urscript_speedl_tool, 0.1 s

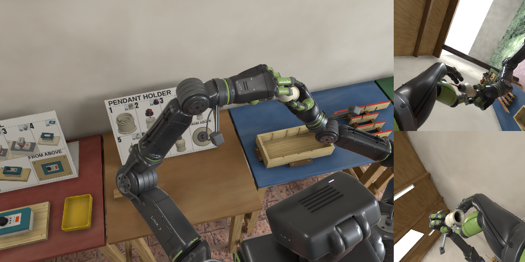R 214 597 558, -64 -60 -47, -30 -37 88, 28, tips 16 24 124, 24 68 125, 6 66 125, -10 43 55, -22 42 51. L 174 555 524, 63 61 48, -75 63 18, 33, tips 15 -23 124, 24 -70 125, 6 -71 125, -10 -41 64, -22 -40 57. Base. Camera 1137, -4 80 60, 100 4 0

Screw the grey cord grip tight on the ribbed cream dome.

speedl(in_tool([-0.006, 0.008, 0.004, -0.03, -0.03, -1.84]), a=5) # right
rq_move(222) # right
set_thumb([-0.008, 0.014, 0.001]) # right
set_index([0.000, 0.000, 0.000]) # right
set_middle([0.000, 0.000, 0.000]) # right
set_ring([0.000, 0.000, 0.000]) # right
set_little([0.000, 0.000, 0.000]) # right
speedl(in_tool([-0.003, 0.004, -0.008, 0.03, -0.01, -0.76]), a=5) # left
rq_move(168) # left
set_thumb([0.000, 0.000, 0.000]) # left
set_index([0.000, 0.000, 0.000]) # left
set_middle([0.000, 0.000, 0.000]) # left
set_ring([0.000, 0.000, 0.000]) # left
set_little([0.000, 0.000, 0.000]) # left
set_base([0.000, 0.000, 0.00])
